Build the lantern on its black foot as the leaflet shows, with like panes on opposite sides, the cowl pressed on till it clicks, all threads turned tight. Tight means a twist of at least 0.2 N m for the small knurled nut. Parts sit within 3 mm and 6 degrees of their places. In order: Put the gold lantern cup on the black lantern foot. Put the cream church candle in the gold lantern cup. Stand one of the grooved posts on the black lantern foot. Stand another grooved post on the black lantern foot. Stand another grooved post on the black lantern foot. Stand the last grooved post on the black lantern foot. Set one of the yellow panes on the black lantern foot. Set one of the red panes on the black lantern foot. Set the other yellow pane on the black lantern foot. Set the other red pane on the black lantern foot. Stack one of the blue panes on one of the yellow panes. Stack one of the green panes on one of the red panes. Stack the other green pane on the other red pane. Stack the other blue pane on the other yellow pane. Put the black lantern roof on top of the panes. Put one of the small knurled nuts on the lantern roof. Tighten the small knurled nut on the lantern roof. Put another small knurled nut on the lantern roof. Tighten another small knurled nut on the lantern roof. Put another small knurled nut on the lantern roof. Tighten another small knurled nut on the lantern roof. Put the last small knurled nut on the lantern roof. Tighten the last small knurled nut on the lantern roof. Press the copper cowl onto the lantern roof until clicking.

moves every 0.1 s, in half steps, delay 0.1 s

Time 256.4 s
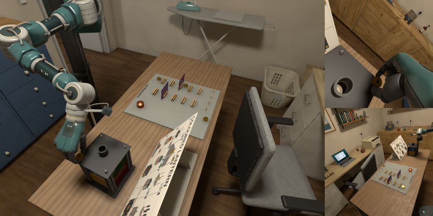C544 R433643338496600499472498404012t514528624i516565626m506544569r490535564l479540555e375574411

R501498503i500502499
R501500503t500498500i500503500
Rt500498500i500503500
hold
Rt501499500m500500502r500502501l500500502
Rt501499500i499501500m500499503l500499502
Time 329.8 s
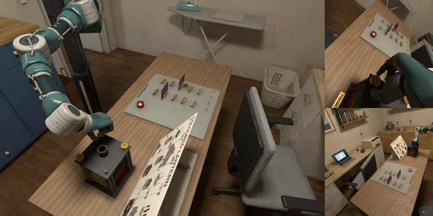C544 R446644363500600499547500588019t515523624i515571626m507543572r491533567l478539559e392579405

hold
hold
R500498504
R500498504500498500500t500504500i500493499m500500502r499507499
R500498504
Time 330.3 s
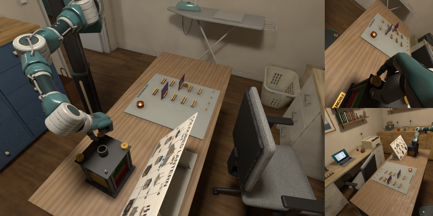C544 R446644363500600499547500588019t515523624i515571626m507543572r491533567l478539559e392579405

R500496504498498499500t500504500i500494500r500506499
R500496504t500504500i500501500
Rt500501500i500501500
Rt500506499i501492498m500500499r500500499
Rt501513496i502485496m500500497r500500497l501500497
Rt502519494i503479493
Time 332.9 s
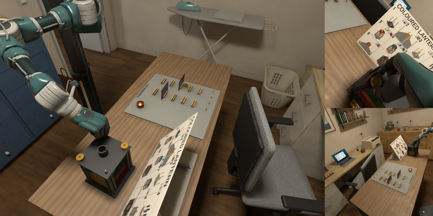C544 R445644363500600498600500491010t512530624i515564625m507544563r490542556l478542551e364571418

hold
R499498502499508502500t508523492i504477491e506484496
R499498502499518502500t509535484i507465482e503476499
R500498504499524502500t509540480i508461478
R498498504500524500500t509541479i509460477
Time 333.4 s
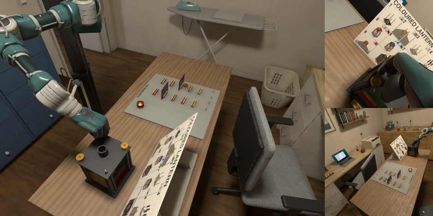C544 R445644363500600499599500484009t514530624i515563625m507544563r490543556l478542551e364568418

R498498504500524500500t510541479
R498498504499522502500
R501498503499516502500
R499498502499510502500
R499498502500506500500
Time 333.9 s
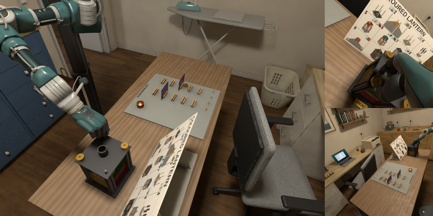C544 R445643363500600499594500465008t512531624i516563625m507544563r490543556l478542551e365560418

hold
Rt513541479
hold
Rt510532486i506468485
Rt503512497i502488497
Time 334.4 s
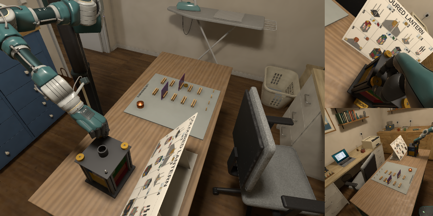C544 R445643363500600499593500463008t513531624i516563625m507544563r490543556l478542551e365559418

R498496504t499500500i500501500
Rt499499500i500501500
R501496503t500498500i500501500
Rt500498499i500501499
R501500503t501493500i500504500m500500502r500499501l500499501
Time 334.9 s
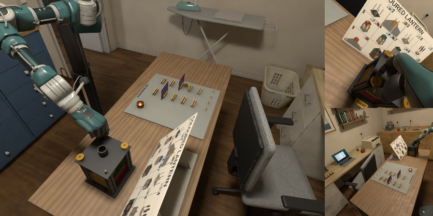C544 R445643363500600499593500462012t511529624i516567626m507544563r490543556l478542551e365559418

R501500503t502493500i500507499m500499506r500500503l500498504
R501498503500496500500i499507500m500498507r500499504l500499503
R503498504500480500500t502498501i499502500m499499507r500499503l501498503
R503500504500464500500m499500505r500497504l501499504
R503500504500456500500i500498500m499501504r500498504
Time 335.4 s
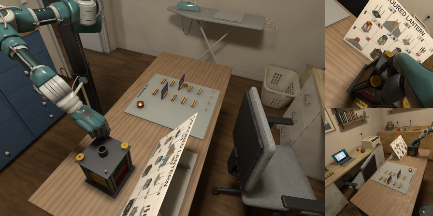C544 R445643363500600499595500468022t513522624i515574625m507543570r490542560l478540555e364562419

R503500504500454500500t501500500
R503500504500454500500r500500502l500500502
R503500504500454500500r500500502
R503500504499454502500
R503500504499456502500r500500502
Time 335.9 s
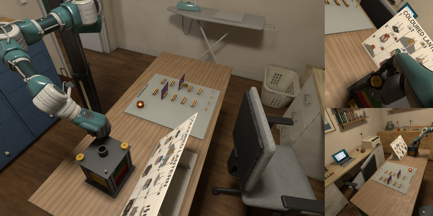C544 R445643363500600499600500509021t515522624i515573625m506543574r490540564l479539559e367575416

R503498504500472500500
hold
hold
hold
R500502500t500505500i500495500
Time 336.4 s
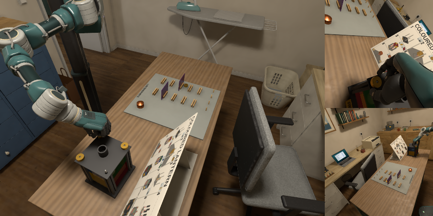C544 R445643363501600499595500530021t515522624i515573625m506543574r490540566l479539559e371578414

R500502500501500503500
Rt500505500
R502498501t500504500i500495500
Rt500504500i500495500
R501500503t500504500i500495500
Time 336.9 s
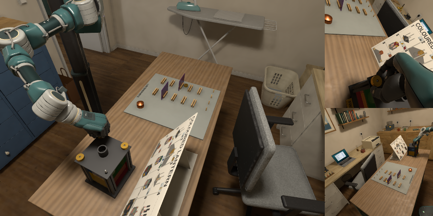C544 R445644363499600499595501530014t515527624i515568625m506543574r490540566l479539559e371577413

Rt500504500i500501500
R501498503t501508498i501490498r500500499
R501500503t503524491i504474490m500500497r500500498l500501498
Rt505537482i507460480r500500497l501500497
Rt506540479i508458477m500500497r500500497l501501497
Rt506540479m500500497r500500497l501501497
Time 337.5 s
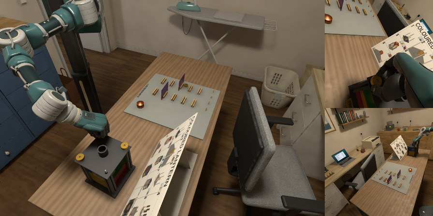C544 R445644363499600499595501530008t514531624i516565625m506544571r490540564l479539557e371578413

Ri508459477m500500497r500500497
Rm500500497r500500497l500500498
Rm500500497r500500497l500500498
hold
Rm500500497r500501497l500501498
R504500502
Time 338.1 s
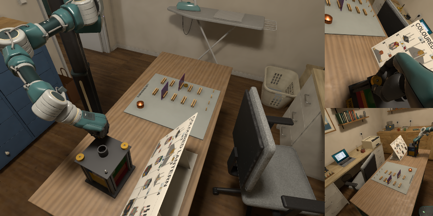C544 R445644363500600499595501530007t514532624i515565625m506544566r491540559l479540553e371578413

Rt507539479m500500497l500501498
Rm500501498r499501499
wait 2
R504500502500512500500r500502499
R504500502500520500500
R502500501497524501500
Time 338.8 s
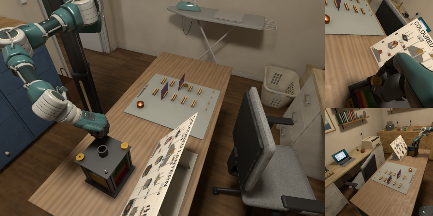C544 R445644363500600500597500525008t514532624i516565625m506545563r490542556l478541551e371578414

R502500501497526501500
R502500501500526500500
R502500501500524500500t510540479l500501500e490484506
R503500499500524500500
R503500499500526500500
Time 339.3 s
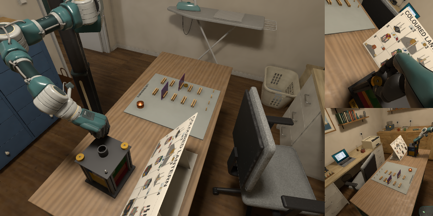C544 R445644363499600499600501504008t511531624i516564625m506545563r490543556l478542551e367574416

R502498501498526499500t512541479
R502498501498526499500
R501500498500526500500t514541478
R501500498499526502500
R501498498497522501500
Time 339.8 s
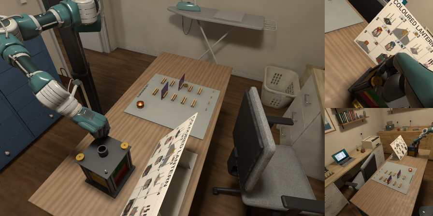C544 R445644363499600500598501481008t510531623i517564625m506545563r490543556l478542551e364568418

R500498500498516499500
hold
Rt516541478i507460478
hold
hold
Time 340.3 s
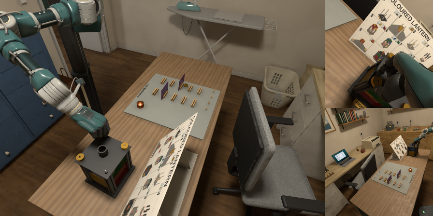C544 R445644363499600499597500475008t510531623i517564625m506545563r490543556l478542551e364566418

R501498498499504502500t509523492i502478492
Rt499500500i500499500
R500496500t499499500i500501500
R500494500t500499500i500502500
R498484499t501499500i500502500
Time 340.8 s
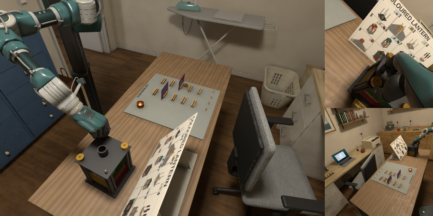C544 R445643363499600499597501474012t509529624i517566626m506545563r490543556l478542551e364565418

R499472502t500498500i500502500
R501454507t502490500i500509500m500499504r500498503l501498502
R507444512500498500500t503487500i499513500m500499507r500497504l500499503
R522446533500492500500t505489500i499509500m500498508r500498506l501498506
R541460557500484500500i499503500m500500506l500499504e510476498
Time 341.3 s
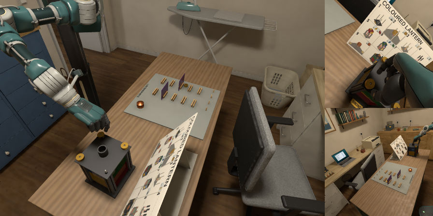C544 R446633364499600499597501474027t512519624i516577626m506544568r490541559l478541553e363561419

R559484580500478500500m500500504r500500502
R570506594502474501500t501500500m500501503r500500502l500500502
R574518600502472501500r500500502
R571520601500470500500
R571520601500472500500r500500502l500500501
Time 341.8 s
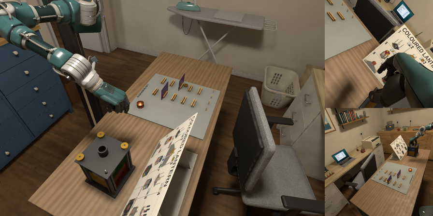C544 R462632386499600499600501496030t515516624i516578626m506544574r490540564l478540558e367556417

R573518602501472498500r500500502
R573518602501472498500
R571518601500472500500l501499501
R571520601500472500500
R572518599500470500500
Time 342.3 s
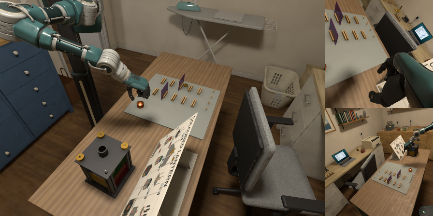C544 R482637412499600499597501523030t515516624i516578626m506544574r490540566l479539559e382555409

R572518599501472498500
R570518600501472498500
R570518600500472500500
R570518600500472500500
R571518601501472498500
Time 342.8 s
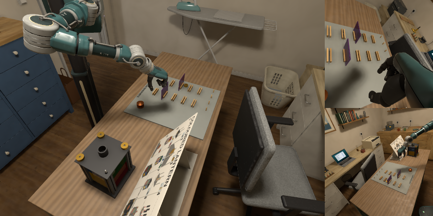C544 R502642438499600499588501548030t515516624i516578626m506544574r490540566l479539559e407562403

R570518598501472498500
R570518598501472498500
R570516600498472499500
R570516600498472499500
R568516599501472498500
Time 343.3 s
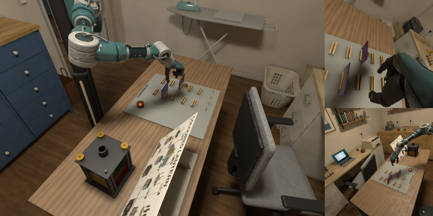C544 R522648464500600498572501569030t515516624i516578626m506544574r490540566l479539559e436576405

R567520596501472498500e601536548
R564524593501472498500
R558536583499476497500
R546552571501480498500
R534564554501486498500
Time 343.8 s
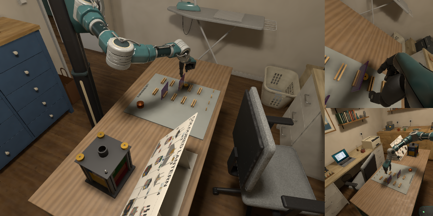C544 R539656488501600499553501585030t515516624i516578626m506544574r490540566l479539559e462587419

R524570538501490498500
R512572521
R506568512498498499500
R501552507
R500534504
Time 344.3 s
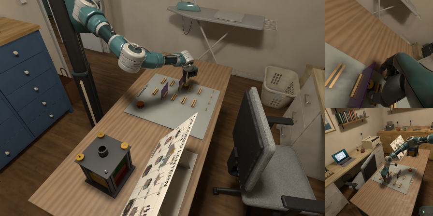C544 R545674495500600498547501588030t515516624i516578626m506544574r490540566l479539559e471597430

R498516504501500498500
R497504501
hold
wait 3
R495498502
R493496501
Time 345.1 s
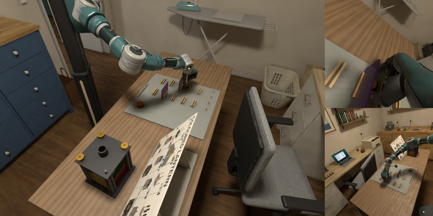C544 R545678496501600499547501588030t515516624i516578626m506544574r490540566l479539559e472600431

hold
hold
hold
R496510503t500504501i499495500
R495520502
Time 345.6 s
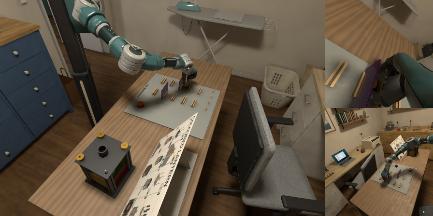C544 R544677495501600499547501588030t515516624i516578626m506544574r490540566l479539559e471600431

R496526500t500505500i500495500e503508508
R497522501t500505500i500494500
R498512504t500505500i500494500
Rt500504500i500494500
Rt500505500i500494500
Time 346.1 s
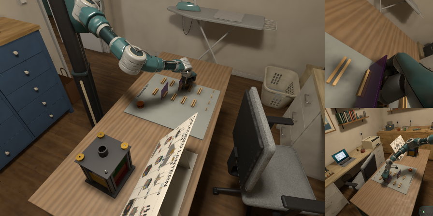C544 R544683495501600499547501588018t515523625i515569626m506544574r490540566l479539559e472602432

R497498501t500505500i500494500
Rt500505500i500493500
Rt500505500
Rt500505499i501494498
Rt501511497i502488496m500500497r500500498l500501498
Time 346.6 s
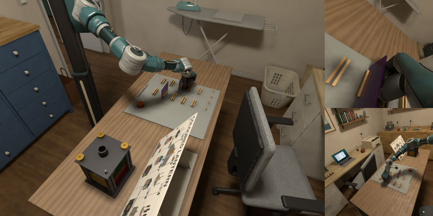C544 R544683495501600499547501588012t515527625i515564627m506544574r490540566l479539559e472602432

R497500501t501517494i503482493r500500497l500500497
Rt502518494m500500497
Rt502519494i503482494m500500497r500500497l501500498
Rm500500497r500500497l501501498
Rr500497499l501501498
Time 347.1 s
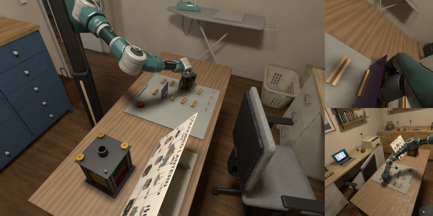C544 R544683495501600499547501588010t515528624i515562625m506544571r490540563l479539556e472602432

hold
hold
Rr500498501
Rr500499502
Rr500499502
hold
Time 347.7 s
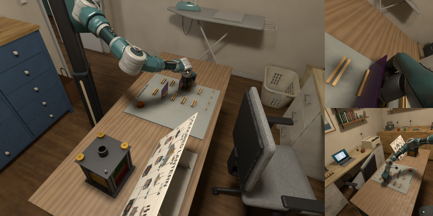C544 R544683495501600499547501588010t515528624i516563626m506544569r491536563l480540555e472602432

hold
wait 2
R496486503
R497468501
R497440501
R495418497
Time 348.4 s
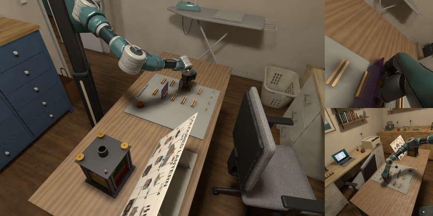C544 R544679495501600499547501588010t515528624i516563626m506544569r491536564l480540555e471600431

R489400486500504500500
R483396472500510500500e474446457
R470406448499516502500
R460424425499524502500
R451446408500530500500
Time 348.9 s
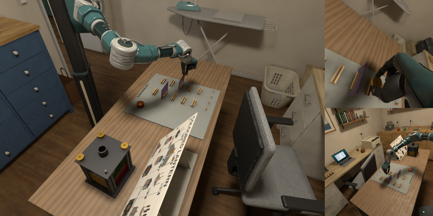C544 R539654487501600499555501583010t515528624i516563626m506544569r491536564l480540555e465588421

R446466399498532499500
R444478395499534502500
R444482395499536502500
R444484395500534500500
R442484394499534502500
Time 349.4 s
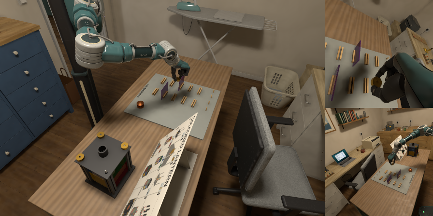C544 R525646459501600498578500562010t515528624i516563626m506544569r491536564l480540555e440578406

R443484393499536502500
R445484394498536499500
R445484394498534499500
R444484395499534502500e418470500
R445484394499534502500
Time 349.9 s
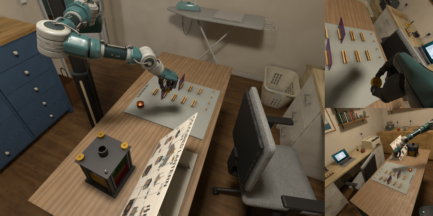C544 R510642429500600498594500534010t515528624i516563626m506544569r491536564l480540555e415566402

R445482394498536499500
R443484393498536499500
R445484394498536499500
R445484394499534502500
R446482394499534502500e456492512
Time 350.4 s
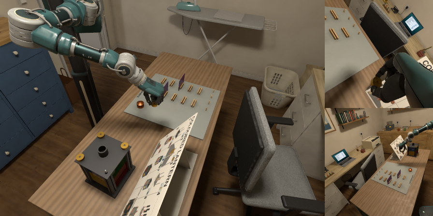C544 R495638400500600497600500501010t515528624i516563626m506544569r491536564l480540555e397558405

R447482393498534499500
R447484393498536499500
R445484394498536499500
R445484394498536499500
R445482392498536499500
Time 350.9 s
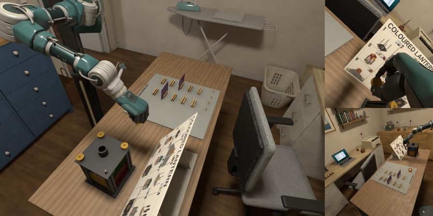C544 R480633370500600497595499469010t515528624i516563626m506544569r491536564l480540555e387556408

R447482393497534501500
R446484394497534501500
R448484395498536499500
R448486395498536499500
R451492399498532499500
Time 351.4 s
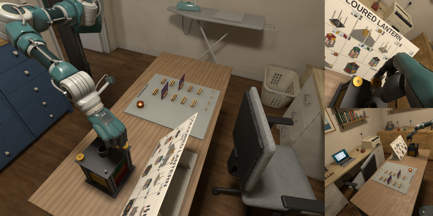C544 R465629341499600497580499440010t515528624i516563626m506544569r491536564l480540555e385556408

R463518425498524499500
R476542453497516501500
R490544480497508501500
R497532496
R502516505
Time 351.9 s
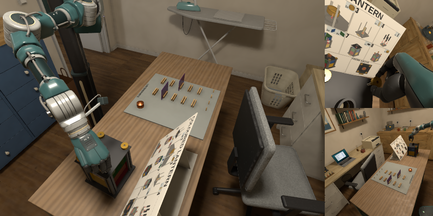C544 R458636325499600496569498428010t515528624i516563626m506544569r491536564l480540555e391561406

hold
hold
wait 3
R502500505
hold
R502498505
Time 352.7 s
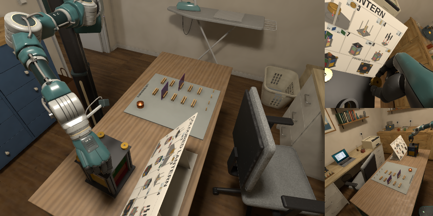C544 R458638326499600495569498428010t515528624i516563626m506544569r491536564l480540555e391562405

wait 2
R500502504500502500500
R500504504501504498500
R502506505
R503508504
R501510503
